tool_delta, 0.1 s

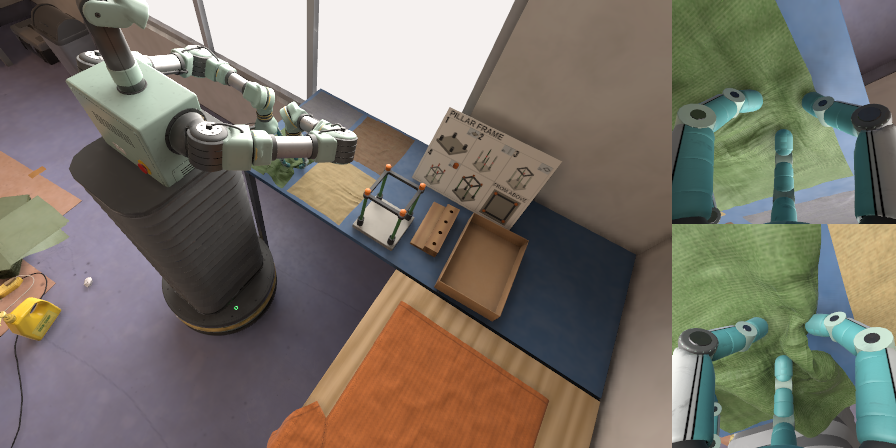R -91 1060 950, 0 100 0, -10 0 -99, 40, tips 0 -25 147, 26 15 147, -25 14 147. L -205 1059 1033, 0 100 0, -81 0 59, 39, tips 0 27 147, 26 -15 147, -22 -13 147. Base. Camera 1875, 6 85 53, 100 -7 0

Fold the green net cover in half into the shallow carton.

R500500503500500500483t500505500i500501500m505498500 L499501503500500500493t500495499i499500499m505503499 B500500500
